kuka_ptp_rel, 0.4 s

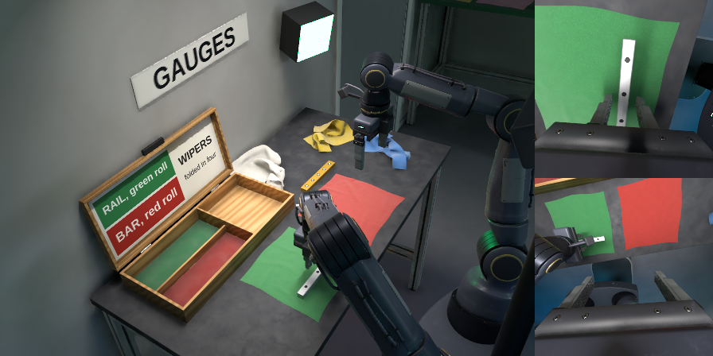R joints -22 14 6 67 -20 107 24, 411 -166 331, 0 0 -100, 0 -100 0, 103. L joints -21 41 11 91 -28 62 -40, 455 12 43, 0 0 -100, -100 -6 0, 40. Torso joints 373. Base. Camera -66 760 1068, 53 -59 -62, -78 -63 -7

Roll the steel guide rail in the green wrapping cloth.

R: PTP_REL {A1 1.19, A2 -1.84, A3 -0.42, A4 10.13, A5 0.56, A6 -8.48, A7 0.88}
R: GRIP(84.9)
L: PTP_REL {A1 -0.48, A2 -1.78, A3 -0.27, A4 -0.01, A5 1.03, A6 1.55, A7 2.25}
